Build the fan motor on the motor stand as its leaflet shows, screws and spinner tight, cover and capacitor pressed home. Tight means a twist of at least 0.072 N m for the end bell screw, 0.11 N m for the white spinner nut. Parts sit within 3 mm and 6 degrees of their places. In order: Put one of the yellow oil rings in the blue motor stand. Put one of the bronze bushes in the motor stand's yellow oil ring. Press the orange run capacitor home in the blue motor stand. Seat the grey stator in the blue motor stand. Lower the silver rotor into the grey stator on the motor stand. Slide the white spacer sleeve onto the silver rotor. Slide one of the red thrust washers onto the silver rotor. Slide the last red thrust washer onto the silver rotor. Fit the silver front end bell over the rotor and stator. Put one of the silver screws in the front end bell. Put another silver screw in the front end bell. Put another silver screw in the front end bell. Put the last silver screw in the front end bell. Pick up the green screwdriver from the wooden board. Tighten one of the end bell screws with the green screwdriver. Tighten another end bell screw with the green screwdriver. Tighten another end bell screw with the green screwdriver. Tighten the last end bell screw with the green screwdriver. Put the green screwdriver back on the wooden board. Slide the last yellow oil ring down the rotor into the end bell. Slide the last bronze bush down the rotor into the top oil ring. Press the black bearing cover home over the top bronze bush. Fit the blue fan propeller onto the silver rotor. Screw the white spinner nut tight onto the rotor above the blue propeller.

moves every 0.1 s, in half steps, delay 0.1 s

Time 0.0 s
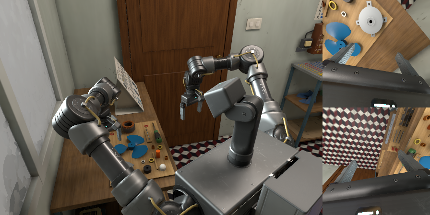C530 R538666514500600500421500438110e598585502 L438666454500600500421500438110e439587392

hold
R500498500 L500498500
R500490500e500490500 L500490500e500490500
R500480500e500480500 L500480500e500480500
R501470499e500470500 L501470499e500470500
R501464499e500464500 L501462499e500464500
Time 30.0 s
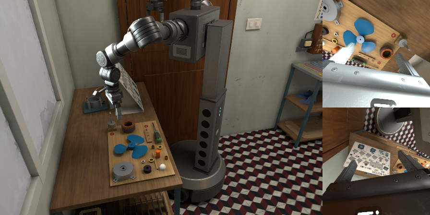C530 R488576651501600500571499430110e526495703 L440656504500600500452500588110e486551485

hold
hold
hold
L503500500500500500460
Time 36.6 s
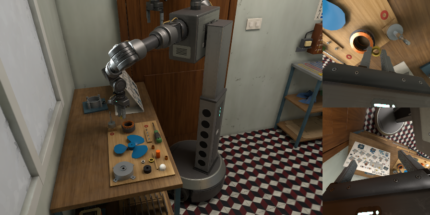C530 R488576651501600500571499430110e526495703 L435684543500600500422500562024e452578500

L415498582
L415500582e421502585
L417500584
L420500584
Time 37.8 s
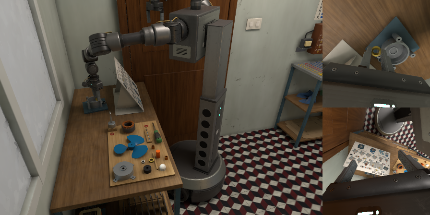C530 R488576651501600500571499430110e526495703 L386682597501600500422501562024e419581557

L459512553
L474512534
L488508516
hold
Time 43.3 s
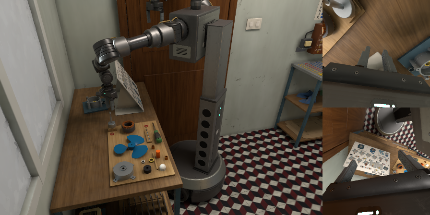C530 R488576651501600500571499430110e526495703 L421685560500600500422500562032e438579514

L580500416
L580500416
L579500417
L579500417
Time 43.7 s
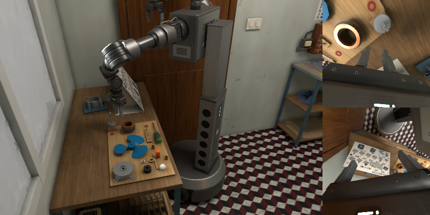C530 R488576651501600500571499430110e526495703 L439685541500600500422500562032e455578498

L579500417e602486434
L580500416
L579500417
L580504416
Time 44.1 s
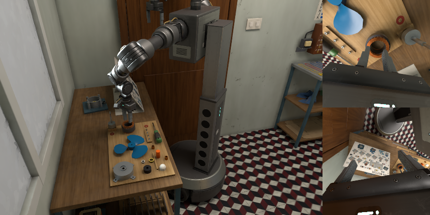C530 R488576651501600500571499430110e526495703 L453686526500600500422500563032e475575486

L579510417e606478465
L579518417e602484472
L578522419e594486479
L580518416e590480486
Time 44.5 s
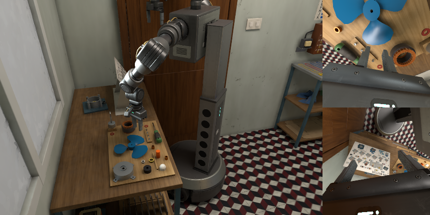C530 R488576651501600500571499430110e526495703 L469689510500600500422500563032e496571480

L578512419e588482490
L569514427e574490495
L560520438e560502497
L540526458e534510499
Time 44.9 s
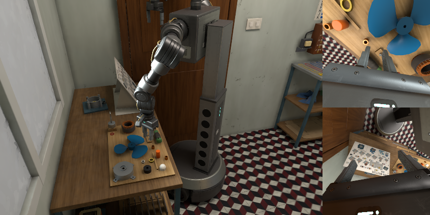C530 R488575651501600500571499430110e526496703 L485693493500600500422500562032e511569479

L522526477
L506518492
hold
hold
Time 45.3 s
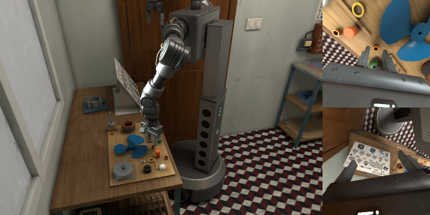C530 R488576650501600500571499430110e526495703 L486696491500600500422500563032e513571479

L503498500
hold
L501506499e507510499
L500518500e517526501
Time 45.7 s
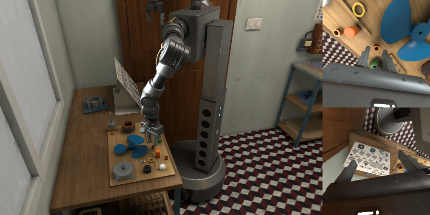C530 R488576651501600500571499430110e526495703 L486697491500600500422500562032e513571479

L500524500e525538501
L500522500e530540503
L503514500e530530503
hold
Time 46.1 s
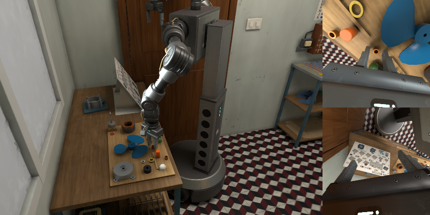C530 R488575650501600500571499430110e526495703 L487700491500600500422500562032e519578479

hold
hold
hold
L500500500500500500479
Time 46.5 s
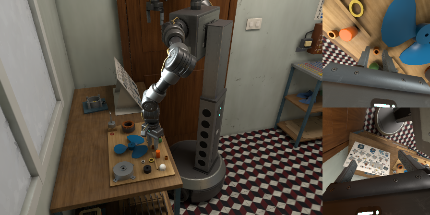C530 R488576651501600500571499430110e526495703 L487701491500600500422500562032e519579479

hold
hold
hold
hold
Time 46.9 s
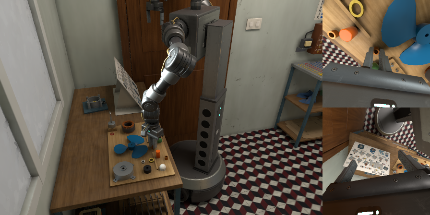C530 R488576651501600500571499430110e526495703 L487701491500600500422500562015e519579479

hold
L500500500500500500496
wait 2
L492482510
L483462520
L464444538
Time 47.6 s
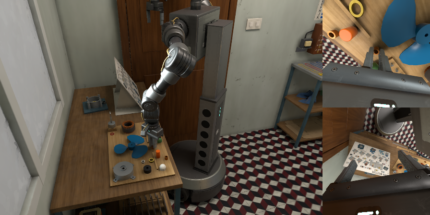C530 R488576650501600500571499430110e526495703 L486698492500600500422500562015e518576479

L449440554
L433456572e432490500
L425478579e412508501
L421484583e401516507
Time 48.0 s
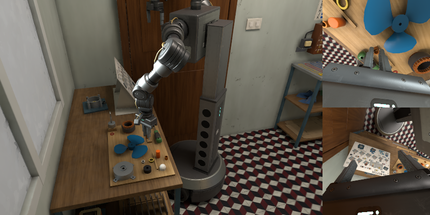C530 R488576651501600500571499430110e526495703 L475688504500600500422500562015e506573479

L421478583e395512515
L422474581e397510518
L424476583
L424482583
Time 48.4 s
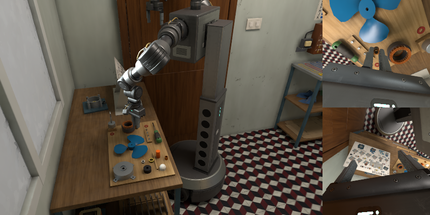C530 R488576650501600500571499430110e526495703 L459684520500600500422500562015e484576483

L424490583
L420498584
L420500584
L422500584
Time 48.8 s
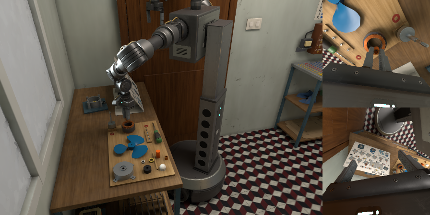C530 R488576651501600500571499430110e526495703 L443683537500600500422500562015e461577494

L422498584
L422498584
L421500583
L421500583
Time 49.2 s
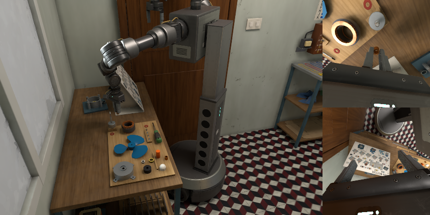C530 R488576651501600500571499430110e526495703 L427682554500600500422500562015e442578510

L422500584
L422498584
L422496584
L421494583e449498592
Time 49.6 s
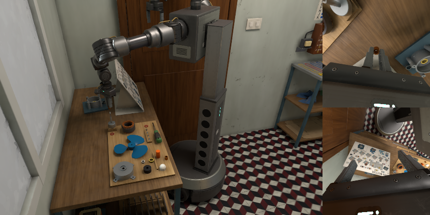C530 R488576651501600500571499430110e526495703 L411683571501600500422501562015e430579527

L421490583e453492597
L421486583
L424486583
L424494583
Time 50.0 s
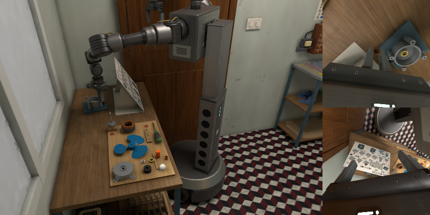C530 R488576651501600500571499430110e526495703 L395681588501600500422500562015e421578547

L427506577
L440524565
L454538550
L473540527
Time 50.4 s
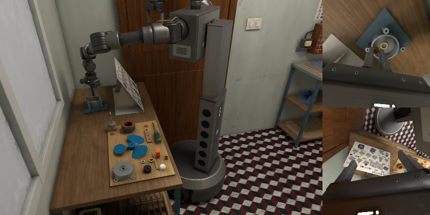C530 R488576651501600500571499430110e526495703 L382683602501600500422501562015e418583567

L485530511
L496520501
L500514500
L503512500
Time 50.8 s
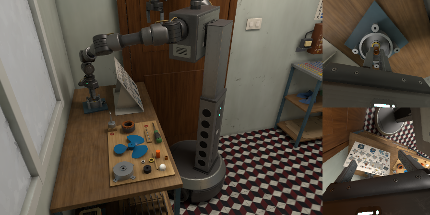C530 R488576651501600500571499430110e526495703 L379689605500600500422500562015e419587571

L500510500
L500506500
hold
hold
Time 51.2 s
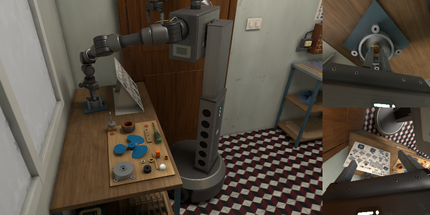C530 R488576651501600500571499430110e526495704 L379691605500600500422500562015e419588571

hold
hold
L500500500
L500504500
L500508500
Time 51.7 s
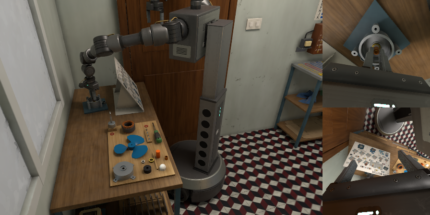C530 R488576651501600500571499430110e526495704 L379691605500600500422500562015e419588571

L501510501
L501510501
hold
L500504500
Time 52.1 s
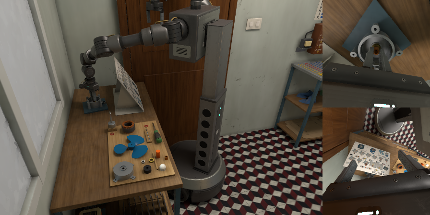C530 R488576651501600500571499430110e526495704 L379693605500600500422500562015e419590572

hold
L501504499
L501506499
L500508500
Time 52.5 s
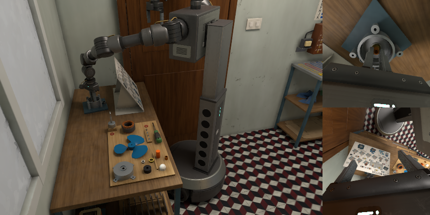C530 R488576651501600500571499430110e526495704 L379693605500600500422500562015e419590572

L500508500
L500510500
hold
hold
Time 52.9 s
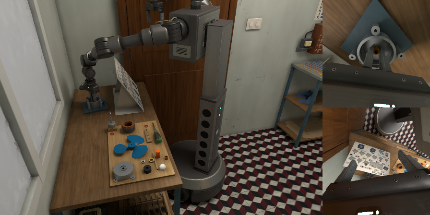C530 R488576651501600500571499430110e526495704 L379695605500600500422500562015e419592573

hold
L500500500500500500510
L500500500500500500509
hold
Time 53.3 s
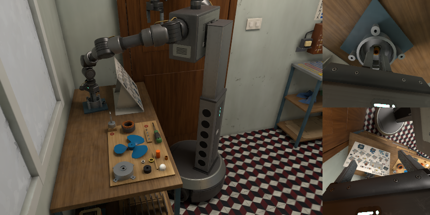C530 R488576651501600500571499430110e526495704 L379696605500600500422500562025e419592573

hold
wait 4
L500476500
L504450496500500500514
L521434478
